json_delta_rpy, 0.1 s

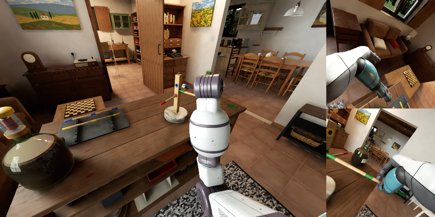R 623 -523 220, 21 -39 -90, 35 -82 44, 7, tips 21 45 153, 33 72 155, 9 72 154. L 649 532 358, 78 -36 -51, -23 -92 31, 119, tips 21 14 152, 30 -130 154, 6 -130 154. Base. Camera 244 -39 524, 75 -37 -55, -44 -90 0

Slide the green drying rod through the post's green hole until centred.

{"right": {"position": {"x": 2.7, "y": 0.9, "z": 0.0}, "grip": 0.00}}
